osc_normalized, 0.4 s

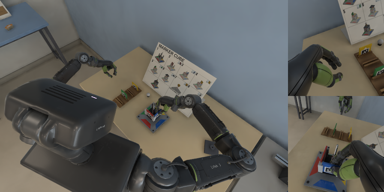R 399 -115 114, -35 26 -90, 51 86 5, 0, tips 15 39 124, 23 52 126, 7 54 125, -10 43 56, -22 42 51. L 549 262 114, -10 -38 -92, -91 40 -6, 13, tips 15 -33 124, 24 -61 126, 7 -61 125, -10 -40 66, -21 -39 59. Base. Camera -8 -198 907, 50 21 -84, 37 -93 -1

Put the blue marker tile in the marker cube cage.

[0.002, 0.000, 0.023, 0.000, 0.000, 0.000, 0.92, -0.016, -0.129, 0.040, 0.022, 0.083, 0.025, 0.007, 0.068, 0.026, 0.000, 0.000, 0.000, 0.000, 0.000, 0.000, 0.000, 0.000, 0.000, 0.000, 0.000, 0.000, 0.72, 0.000, 0.000, 0.000, 0.000, 0.000, 0.000, 0.000, 0.000, 0.000, 0.000, 0.000, 0.000, 0.000, 0.000, 0.000, 0.000, 0.000, 0.000]
